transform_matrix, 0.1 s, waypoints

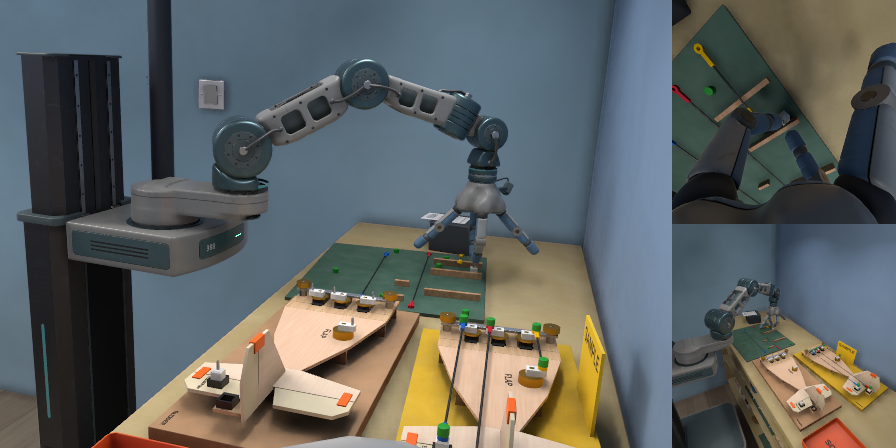R 654 286 861, 0 0 -100, 29 -96 0, 14, tips 0 -17 157, 124 0 138, 0 16 158, -124 0 138. Base. Camera 848 -1126 1254, -34 91 -24, 93 35 4
matrix: 0.957 0.289 0.001 0.654 0.289 -0.957 0.000 0.286 0.001 0.000 -1.000 0.861; gripper: 0.014; thumb: 0.000 -0.017 0.157; index: 0.124 0.000 0.138; middle: 0.000 0.016 0.158; ring: -0.124 0.000 0.138
base: 0.000 0.000 0.000

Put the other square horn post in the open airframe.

matrix: 0.959 0.283 0.003 0.654 0.283 -0.959 0.003 0.285 0.003 -0.002 -1.000 0.851
